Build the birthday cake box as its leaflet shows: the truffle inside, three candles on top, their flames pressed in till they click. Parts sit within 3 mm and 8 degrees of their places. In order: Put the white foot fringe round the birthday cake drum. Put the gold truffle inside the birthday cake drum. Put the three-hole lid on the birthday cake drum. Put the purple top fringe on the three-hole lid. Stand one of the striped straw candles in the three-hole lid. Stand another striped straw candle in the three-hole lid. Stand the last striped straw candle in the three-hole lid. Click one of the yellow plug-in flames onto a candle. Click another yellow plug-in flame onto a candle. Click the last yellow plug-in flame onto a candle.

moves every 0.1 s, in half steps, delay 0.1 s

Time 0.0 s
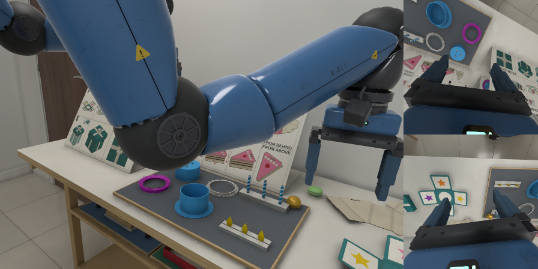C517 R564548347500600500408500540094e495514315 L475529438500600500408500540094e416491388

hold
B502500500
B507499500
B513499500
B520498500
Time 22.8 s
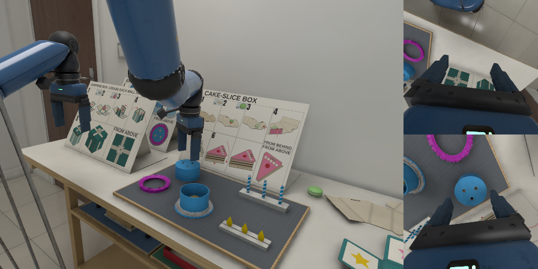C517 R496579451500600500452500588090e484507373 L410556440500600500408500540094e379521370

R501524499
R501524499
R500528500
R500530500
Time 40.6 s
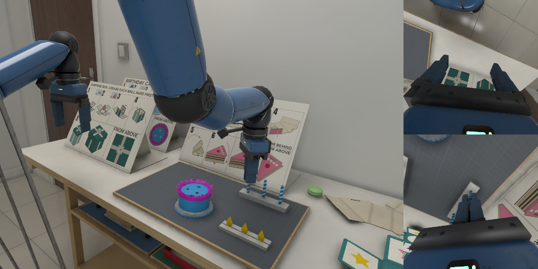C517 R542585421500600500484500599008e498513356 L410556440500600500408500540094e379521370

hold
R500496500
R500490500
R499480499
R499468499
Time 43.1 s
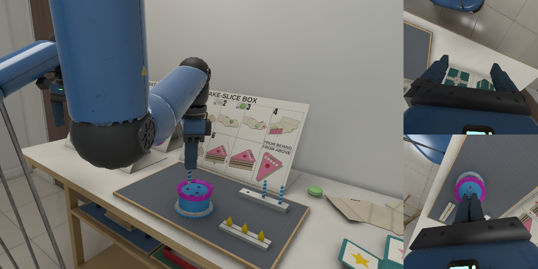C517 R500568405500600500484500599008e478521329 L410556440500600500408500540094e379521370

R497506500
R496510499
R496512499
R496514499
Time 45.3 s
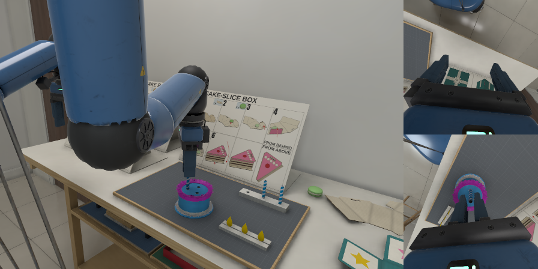C517 R499572405500600500484500599019e477521328 L410556440500600500408500540094e379521370

R525464503
R551482509
R573504515
R589518516
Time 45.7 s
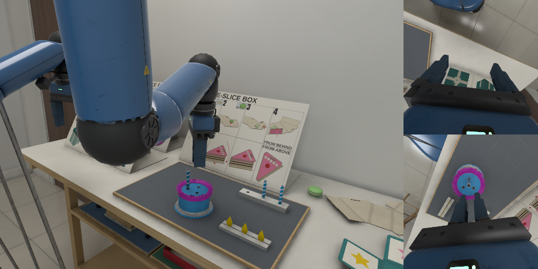C517 R507566406500600500484499599019e479521331 L410556440500600500408500540094e379521370

R596526518
R599528518
R599526518
R599526518
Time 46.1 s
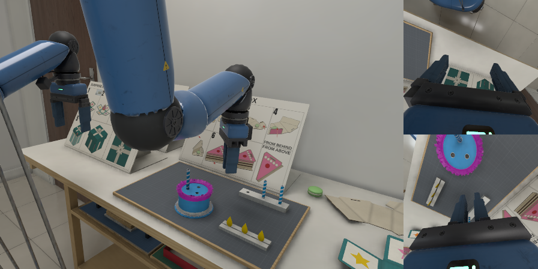C517 R528572410499600500484500599019e486519341 L410556440500600500408500540094e379521370

R596528518
R586530516
R566532513
R541534507
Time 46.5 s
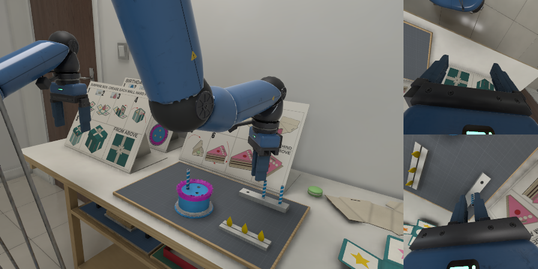C517 R548579413499600500484500599019e497515351 L410556440500600500408500540094e379521370

R520530503
R506520503
R500510500
hold
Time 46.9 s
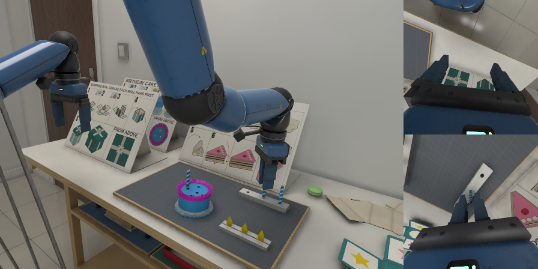C517 R552584414500600500484500599019e501513354 L410556440500600500408500540094e379521370

hold
hold
R500500500500500500497
hold
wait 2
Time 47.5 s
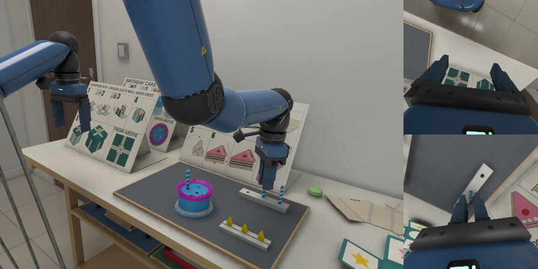C517 R552585414500600500484500599019e501513354 L410556440500600500408500540094e379521370

hold
R500500500500500500497
hold
R500498500500500500497
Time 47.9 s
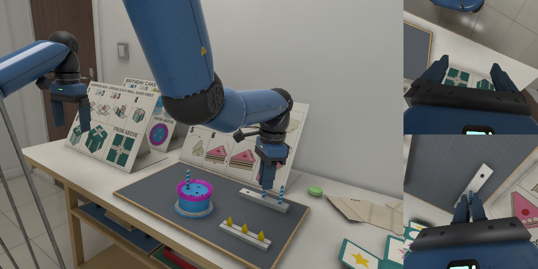C517 R552585414500600500484500599013e501513354 L410556440500600500408500540094e379521370

hold
R500500500500500500497
hold
hold
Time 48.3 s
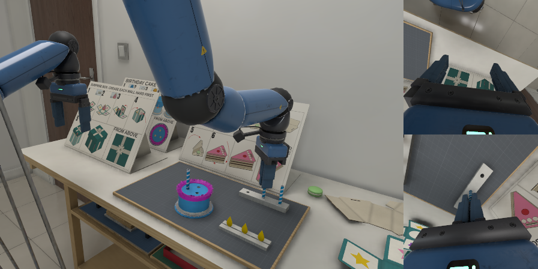C517 R552585414500600500484500599008e501513354 L410556440500600500408500540094e379521370

R500498500
R500490500
R497480500
R496468499
R486462497
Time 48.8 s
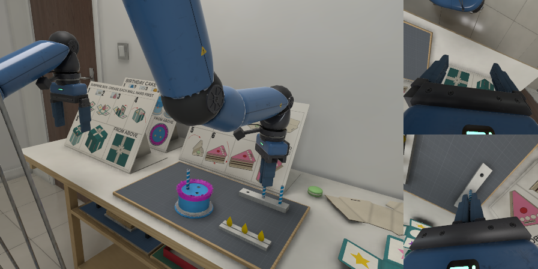C517 R552582414500600500484500599008e501513354 L410556440500600500408500540094e379521370

R468462496
R448468493
R428474490
R412476488
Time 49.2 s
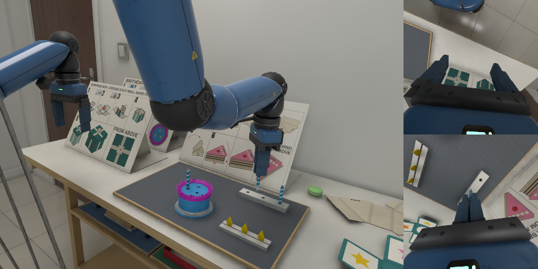C517 R545574413500600500484500599007e496516350 L410556440500600500408500540094e379521370

R405476487
R405480487
R408482487
R415488488
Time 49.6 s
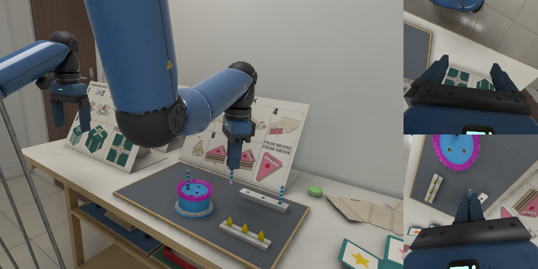C517 R525569411500600500484500599007e486519341 L410556440500600500408500540094e379521370

R425496490
R442502492
R465504495
R484504498
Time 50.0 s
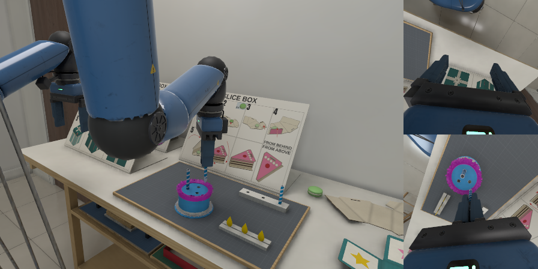C517 R509568408500600500484500599007e480521335 L410556440500600500408500540094e379521370

hold
hold
R500500500
hold
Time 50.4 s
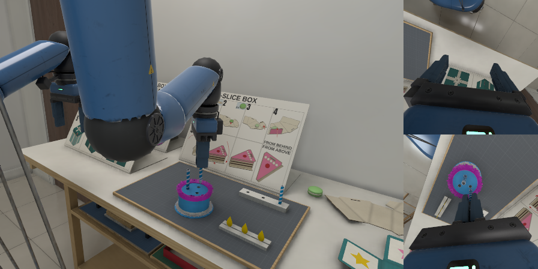C517 R507568408500600500484500599007e480521334 L410556440500600500408500540094e379521370

R497502500
R496504499
R496508499
R496512499
R496512499
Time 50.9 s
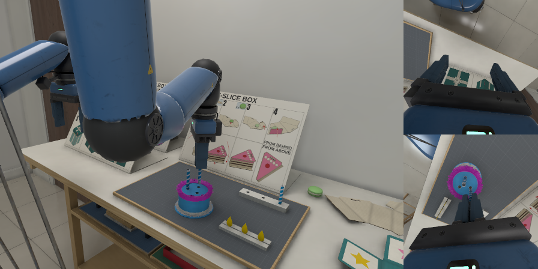C517 R506569408500600500484500599007e480521334 L410556440500600500408500540094e379521370

R497512500
R500512500
R500514500
R500512500
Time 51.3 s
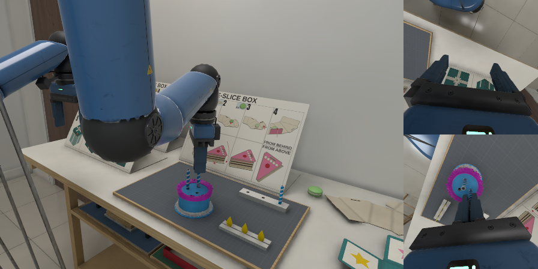C517 R506572408500600500484500599007e479521333 L410556440500600500408500540094e379521370

R500508500
R500506500
hold
hold
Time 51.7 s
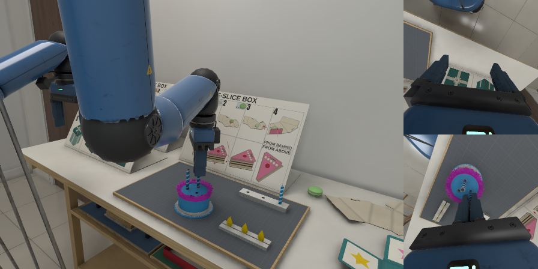C517 R506574408500600500484500599007e479521333 L410556440500600500408500540094e379521370

R500500500500500500511
hold
hold
hold
hold
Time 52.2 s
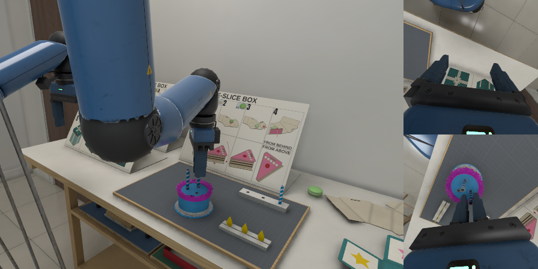C517 R506574408500600500484500599019e479521333 L410556440500600500408500540094e379521370

hold
hold
R500490500
R501480499
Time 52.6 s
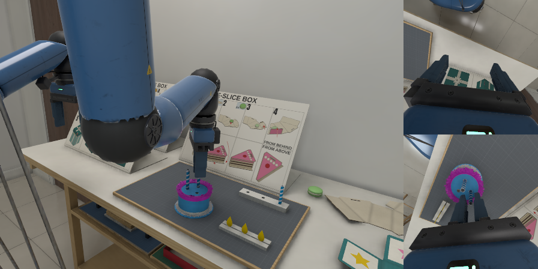C517 R506574408500600500484500599018e479521333 L410556440500600500408500540094e379521370

R504466499
R510458499
R531466500
R554484500
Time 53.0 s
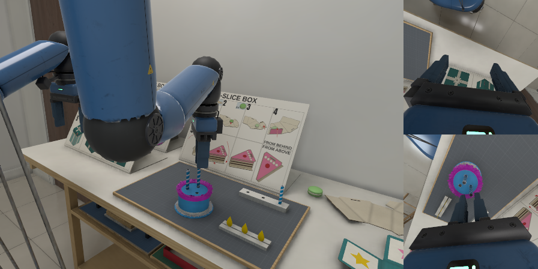C517 R508567408500600501484499599018e480521334 L410556440500600500408500540094e379521370

R575504499
R592516499
R598520499
R598522499
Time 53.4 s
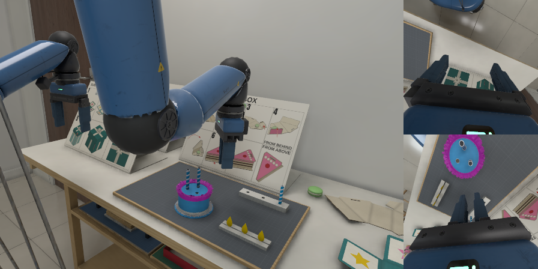C517 R525568408499600500484500599018e484520339 L410556440500600500408500540094e379521370

R598522499
R599520498
R598520499
R592522499
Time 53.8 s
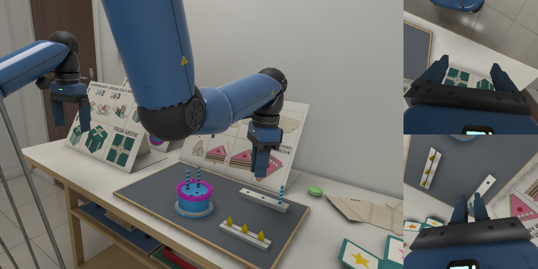C517 R547573407499600500484500599018e494517346 L410556440500600500408500540094e379521370

R574528501
R551534500
R527536499
R508534500
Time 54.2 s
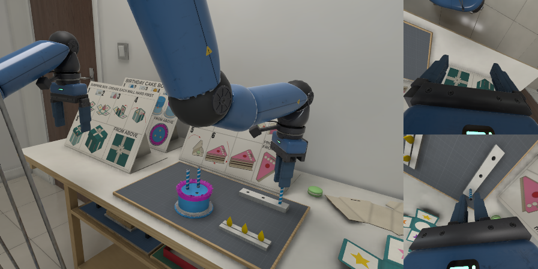C517 R561580407499600500484500599018e504513352 L410556440500600500408500540094e379521370

R500524500
R499514499
hold
R500502500
